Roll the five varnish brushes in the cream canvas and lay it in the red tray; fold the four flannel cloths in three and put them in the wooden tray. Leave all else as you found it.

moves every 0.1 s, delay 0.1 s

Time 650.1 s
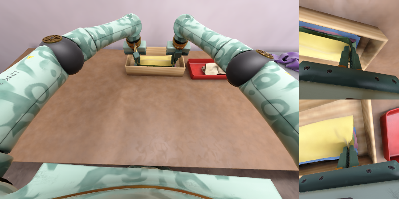C558 R534611379498598521600503496005e563554301 L485611382504598521400503506006e445550308

hold
hold
hold
hold
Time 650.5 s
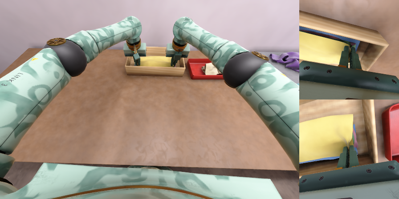C558 R534612378498598519600503496005e562554300 L485612381504598519400503506006e446551308

hold
R501499500
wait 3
R501493501 L500494501
R501487502501500500500 L500488503501500500500
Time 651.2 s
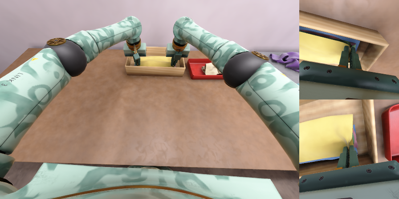C558 R534612379498598519600503496005e562554301 L485612381504598519400503506006e446550308

R501483503502500500500 L500483504502500500500
R501483504502500500500 L500482504503499500500
R500481505503500499500 L499481505503499501500
R500480506503500499500 L499480506503500501500
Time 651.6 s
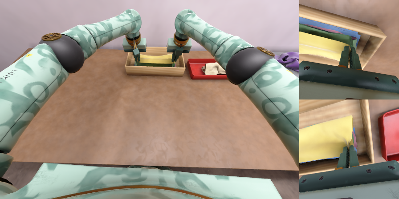C558 R535606381497598521600503496005e563552301 L485606383505598522400503505006e445548309

R501479507504500499500 L500478507504500500500
R501478508505500500500 L500478508505500500500
R501478509506500500500 L500478509506500500500
R501478511507500499500 L501478511507500500500
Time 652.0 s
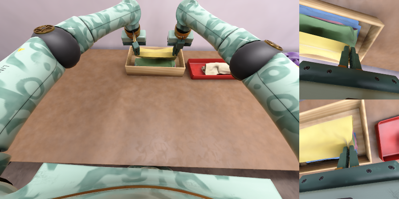C558 R535597384498596528600503496005e563548301 L485597386504596527400503506006e445544309

R501480512508500499500 L500481512508500500500
R501483513508500499500 L500483514508500500500
R501486516509500500500 L500486516509500500500
R501488518509500499500 L501488517509500500500
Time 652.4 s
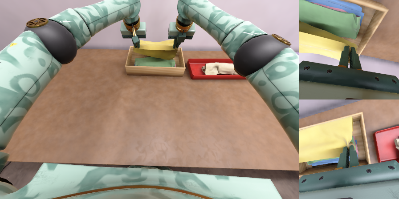C558 R535589389499593538600503497005e564545302 L486589392505593537400503506006e444541309

R501494517509501499500 L501494517509500500500
R501499516508501499500 L500500516508500500500
R501505515507500500500 L500505514507500500500
R501507512505499500500 L500507512505500500500
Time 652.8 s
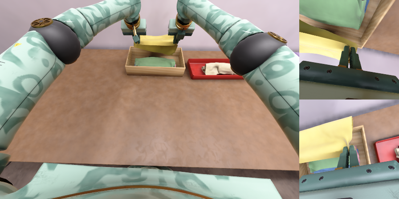C558 R535588397499587549600503497005e560544302 L486588399506587549400503507006e447541309

R501505507503500499500 L500505507503500500500
hold
L499500500
hold
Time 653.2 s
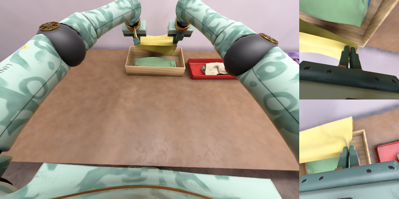C558 R535589399500586551600502497005e558545302 L486589401506586551400503507006e449542309

hold
hold
hold
hold
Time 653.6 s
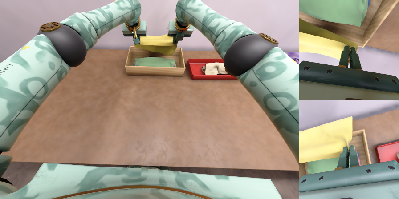C558 R535589399500586551600502497005e558545301 L486590401506586551400503507006e450543308

hold
hold
hold
R500501499501500500500 L499504499
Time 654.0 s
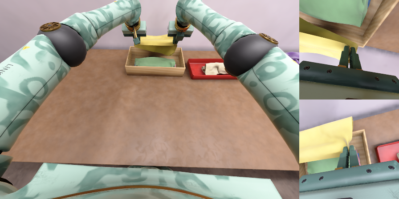C558 R535589399500586551600502497005e558545301 L486590401506586551400503507006e450542308

R500502499 L500508499501499500500
R500503500501500500500 L500512499
R500502500 L499513499501500501500
R500503499501500500500 L499514499
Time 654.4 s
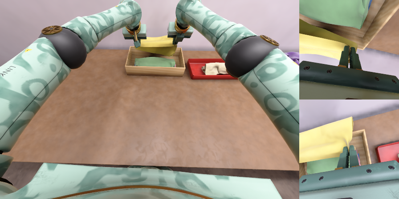C558 R535591399499585552600503497005e559546301 L486594401506585552400503506006e449545308

R500504498 L500514499501500500500
R500505499 L500515499501500500500
R499505499 L500516499
R499505498 L500518498
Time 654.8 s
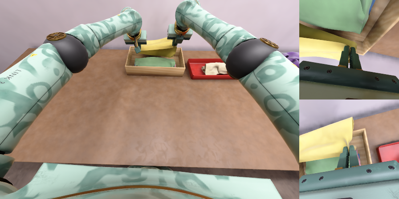C558 R535593399499585553600503497005e560547301 L486601401506585553400503507006e449548308

R500506497 L501519497e502507499
R500507496 L501517496e500505499
R499508494 L500515494499500500500
R500510489496500500500 L498511488496500501500
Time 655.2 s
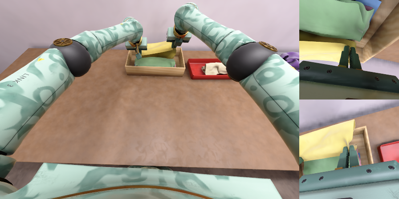C558 R535596397499585553600503497005e563550301 L487608400506585552400503507006e449551308

R501512483492500500500 L498508483493500501500
R500512481491500500500e507501500 L497504481491500501500
R500513481491501500500 L497503481490499501500
R501513481490501500500 L498501482490500501500
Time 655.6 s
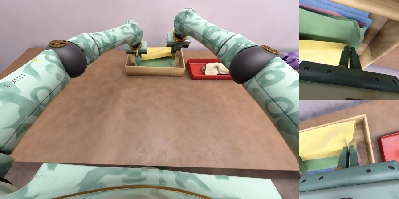C558 R534602391499590543600503496005e565551301 L486611393505590542400503506006e445551308

R501513481490500500500 L498501482490500500500
R500513482490500500500 L498501482490500500500
R500514482489500501500 L498501482489500501500
R500513483490500500500 L498501484490500501500
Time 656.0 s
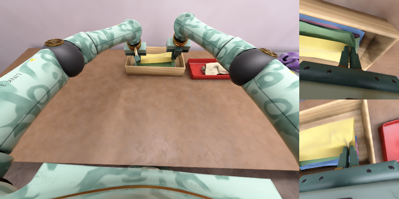C558 R535607384498595531600503496005e565552301 L485612387505595531400503506006e444551308

R500511485492500500500 L499501485492500501500
R500509487494500500500 L499501487494500501500
R500507488495500500500 L499500488495500501500
R500504493
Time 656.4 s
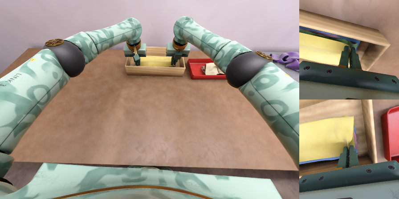C558 R534612378498598520600503496005e565555300 L485613380504598520400503506006e444551308

L500500497
R500499499
hold
hold
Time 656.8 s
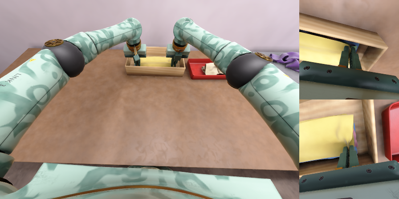C558 R534612377498598519600503496005e565555300 L485613380504598519400503506006e444551308

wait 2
R500503499 L499501499
R501505499500500499514 L499503499500500499513
R505504499 L495503500
R508501499500500500530 L491501500500500500529
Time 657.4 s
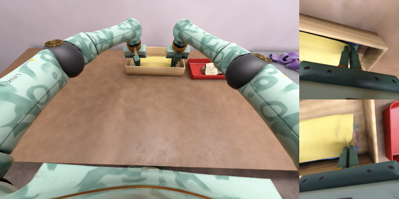C558 R534614377498598519600503496008e564556300 L485614380504598519400503506009e443552308

R510499499 L490499499
R509498499 L491497499
R507493498 L493492500
R503486498 L497485499e493489501
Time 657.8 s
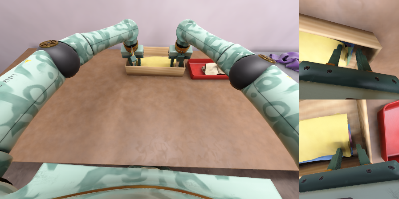C558 R539614377498598519600503496038e569556300 L481614380504598519400503506038e439552308

R501475497 L499475497e491483501
R501467496 L498467496
R502468495 L498468496
R502473494 L497473495
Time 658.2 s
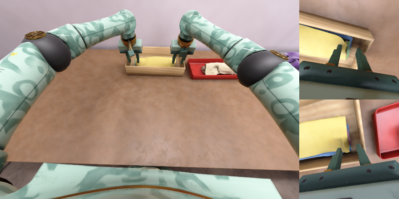C558 R539605376498598519600503496038e572552300 L480605379504598519400503506038e436546309

R504475489 L494475489
R507473481500501499504e526487496 L489473482500500501503
R510472470e535487493 L485472472
R512474462499500499513e540487488 L482473465500500501514
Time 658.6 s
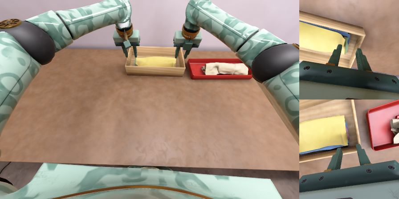C558 R542592370499598520600502495042e584547298 L476593373504598519400503506041e424538307

R513479458 L480478460499499501500
R513483455498500500510 L480482457499499501510
R512486453 L482486455498500501500
R511489453498500499507 L484488455498500501508
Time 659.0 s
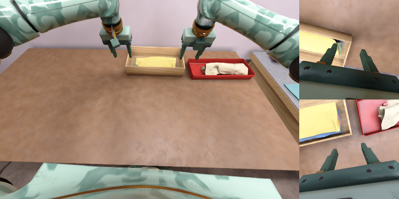C558 R547584353500598519600501495063e600542291 L468584357502598519400501505062e407532301

R509492457 L488491457
R506495461 L492494461499500501500
R504497468 L496497468
R503499475 L498499475
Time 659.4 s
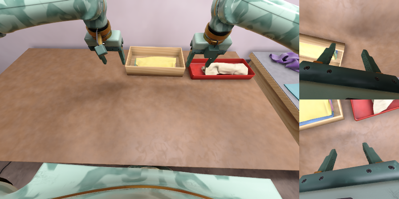C558 R550581336501598519600500495070e610539284 L464581340501598518400500505070e398528296

R501500486 L499500486
R500500494
L500500499
hold
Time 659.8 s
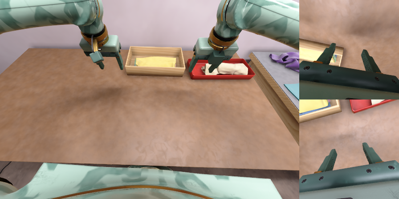C558 R551581331501598518600500495070e612539283 L463581335501598518400500505070e396527294

hold
hold
L501499500
hold
hold
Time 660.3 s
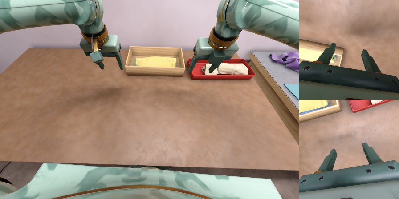C558 R551581331501598517600500495070e611539283 L463581335501598517400500505070e397527295

hold
hold
hold
hold
